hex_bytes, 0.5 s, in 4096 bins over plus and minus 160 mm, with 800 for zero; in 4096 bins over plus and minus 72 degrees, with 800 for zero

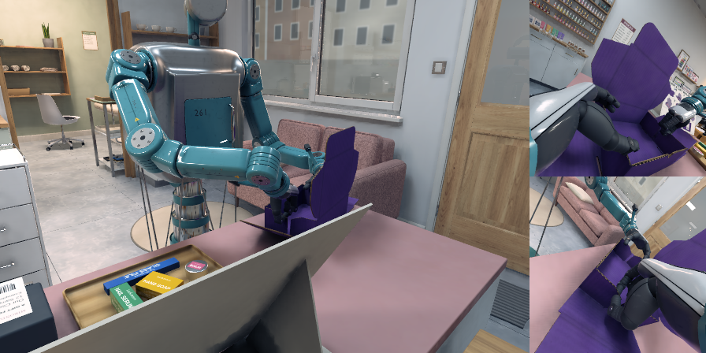R 61 381 805, 7 99 11, 56 -13 82, 0, tips 18 37 106, 20 53 108, 6 44 63. L 174 350 974, -54 24 -80, -81 11 58, 70, tips 17 -4 125, 21 -90 125, 4 -89 125. Base. Camera 1223, 1 31 95, 100 -2 0

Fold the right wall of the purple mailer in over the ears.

800800800800800800E1A80278F8027F78998028007F285A80080080080080080049F7EE7F77F780080080080180580C800800800
